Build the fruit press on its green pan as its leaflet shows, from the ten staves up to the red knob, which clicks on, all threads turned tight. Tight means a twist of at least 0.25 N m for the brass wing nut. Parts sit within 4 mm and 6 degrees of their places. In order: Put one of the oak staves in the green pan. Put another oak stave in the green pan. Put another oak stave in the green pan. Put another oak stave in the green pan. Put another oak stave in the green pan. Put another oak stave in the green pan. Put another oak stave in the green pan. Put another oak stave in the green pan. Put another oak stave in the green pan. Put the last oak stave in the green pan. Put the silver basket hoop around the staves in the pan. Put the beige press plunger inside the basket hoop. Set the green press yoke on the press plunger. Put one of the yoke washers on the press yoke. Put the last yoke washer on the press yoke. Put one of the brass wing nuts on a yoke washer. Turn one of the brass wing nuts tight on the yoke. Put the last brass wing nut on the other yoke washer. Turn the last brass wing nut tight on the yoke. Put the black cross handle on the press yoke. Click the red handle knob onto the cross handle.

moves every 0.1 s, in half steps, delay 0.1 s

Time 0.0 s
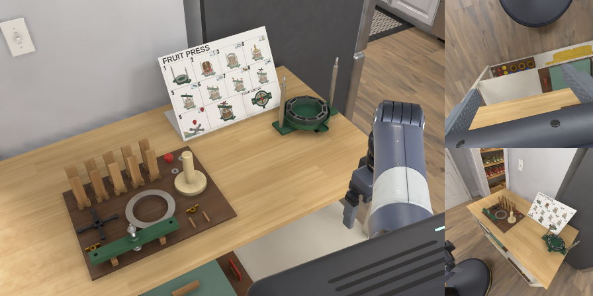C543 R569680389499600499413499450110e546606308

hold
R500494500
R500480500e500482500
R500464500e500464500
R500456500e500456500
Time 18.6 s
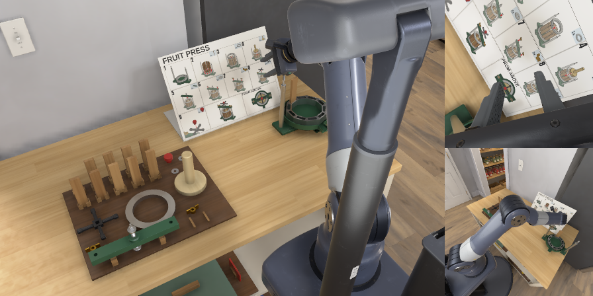C543 R527708564448571548475434571043e562627461

R405496449551426444500
R403502445550426445500
R401506441551426444500
R401510438550426443500
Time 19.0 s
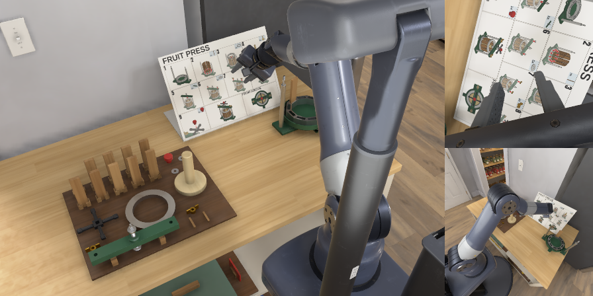C543 R505708553452574548421440513043e551621455

R399512434549426444500
R398514433549426444500
R399514434547426443500
R401512435544426443500
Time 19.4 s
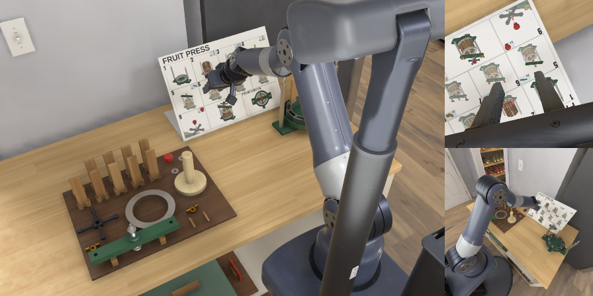C543 R482711539457575550416486448043e539617447

R400512437544424443500
R397512437544424443500
R397510437543424442500
R398508439543422442500
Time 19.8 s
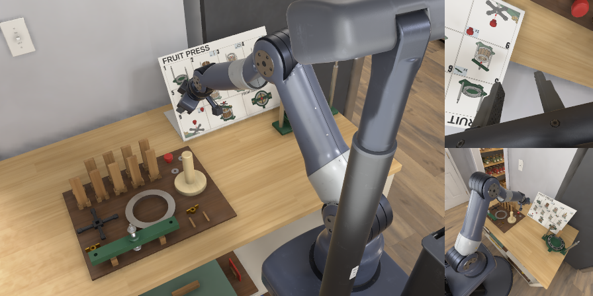C543 R459714525460576551464539415043e527618441

R398510439541422441500
R398508439541424441500
R398508439540422442500
R397510437538422441500
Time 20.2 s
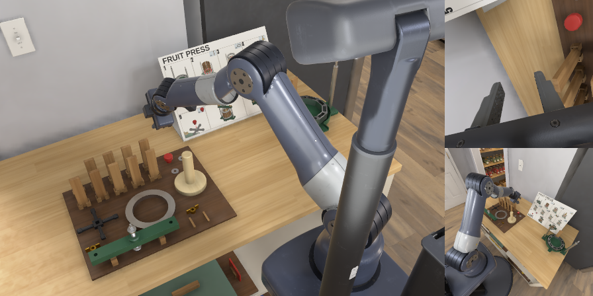C543 R436717511464577553538564433043e514623435

R400510437538424441500
R396510434538424441500
R397510437537424443500
R398510439535424441500
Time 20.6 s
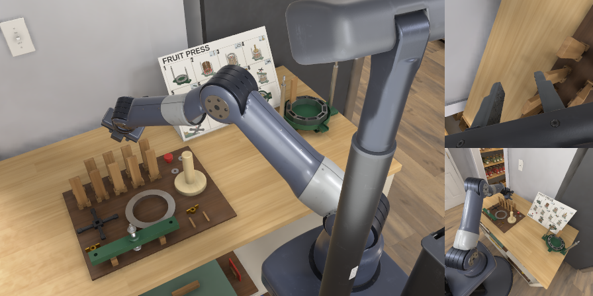C543 R413720497467577554589545490043e500633429

R406508442534428443500
R424506451527442455500
R449504468519460469500
R475500483511476483500
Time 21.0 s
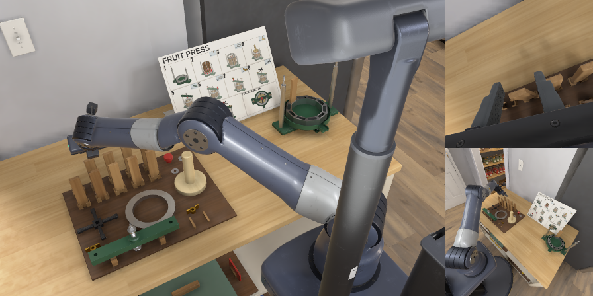C543 R394722486470577556591505541043e488647423

hold
hold
hold
hold
hold
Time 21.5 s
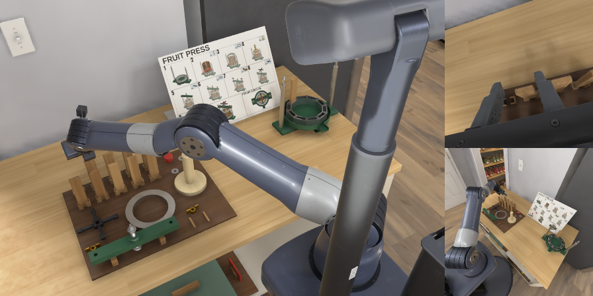C543 R392722485470577556588500547043e485651422

hold
R504498501
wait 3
R503512500
R503528500
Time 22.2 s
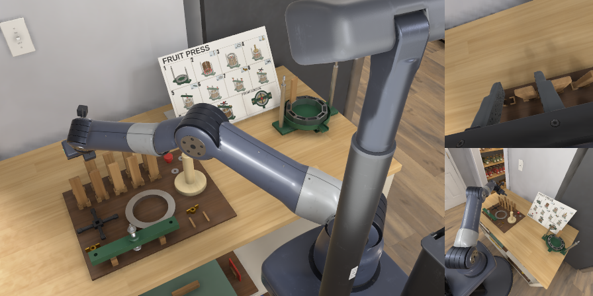C543 R392723485470577556588500547043e486651422

R503540500
R501540498
R501534498
R503528500
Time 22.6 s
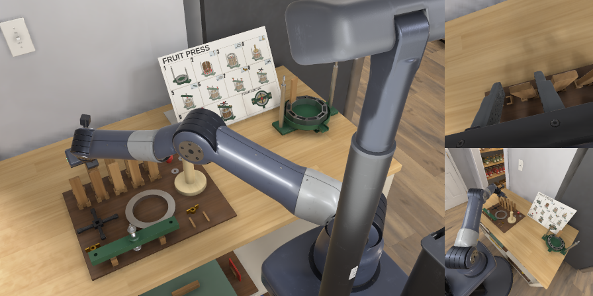C543 R392731485470577556588500547043e484655423

R503516500
hold
hold
R503498500502502501475
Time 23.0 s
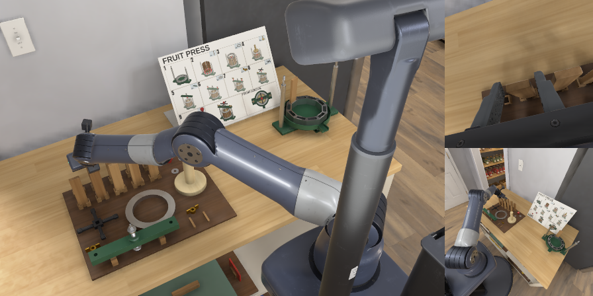C543 R392735485470577556588500547043e483657423

hold
R502498497500500500500
hold
hold
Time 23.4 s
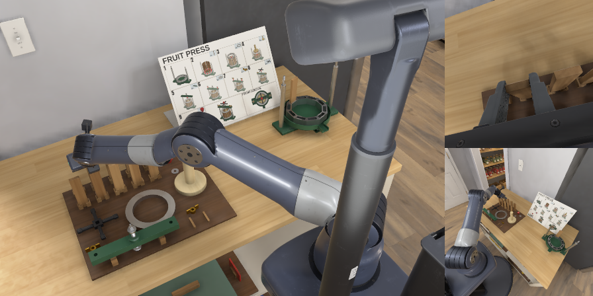C543 R392735485470576557588500547029e483657423

hold
R503494500
R503474500
R506452502
R511442516502498504500
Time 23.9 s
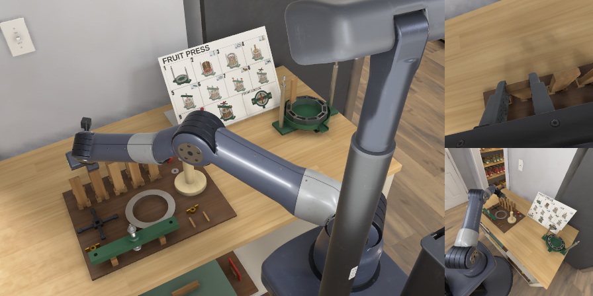C543 R392731485470576557588500547029e484656423

R520446536505498506500
R538450565509498512500
R556452587513498515500
R571460594512498514500
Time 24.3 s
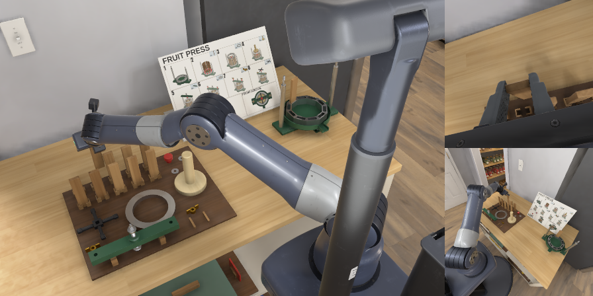C543 R398720496464571560588504548029e489647426

R578470591510500513500
R591474588510504510500
R598480576506506505500
R605484567503508502500
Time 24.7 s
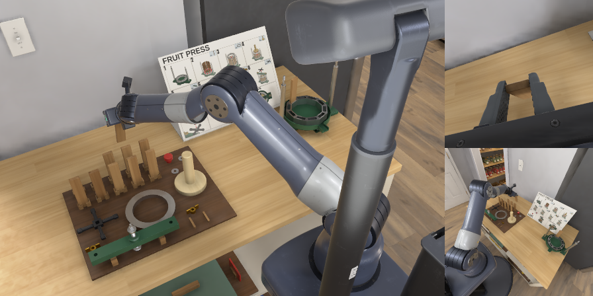C543 R415714516459563566588508548029e500636434

R613486563503510500500
R615488554500510497500
R618490547498510493500
R622490542498510493500
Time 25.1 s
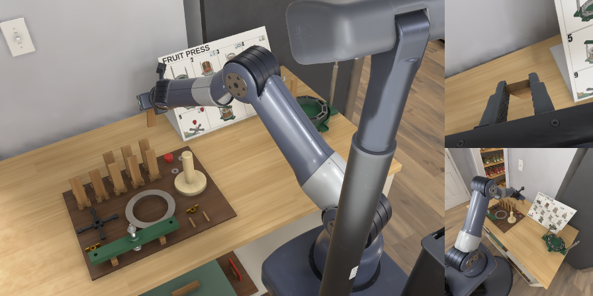C543 R440711529464563569591507542029e512628439

R625492539497512490500
R627492536496510489500
R625492532494508488500
R626490527495508486500
